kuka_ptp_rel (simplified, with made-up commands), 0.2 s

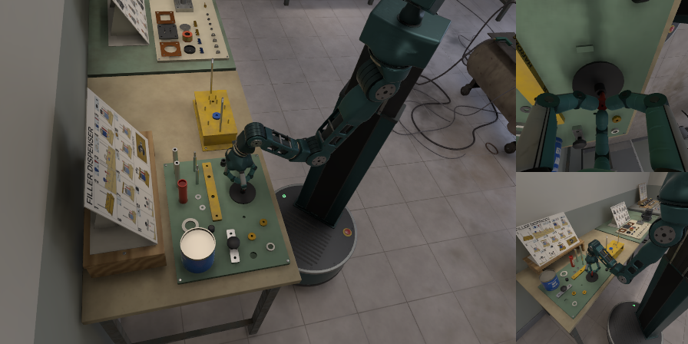R joints 47 14 110 -6 -99 -148, 354 -254 827, 8 30 -95, -21 94 28, 12, tips 0 -14 136, 13 7 136, -12 7 136. Torso joints 642. Base. Camera 1084 73 1974, -56 -22 -80, -51 85 13

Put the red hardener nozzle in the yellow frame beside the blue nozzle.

PTP_REL {A1 2.09, A2 -0.45, A3 4.01, A4 -0.45, A5 -3.12, A6 -0.70}
GRIP(0.0)
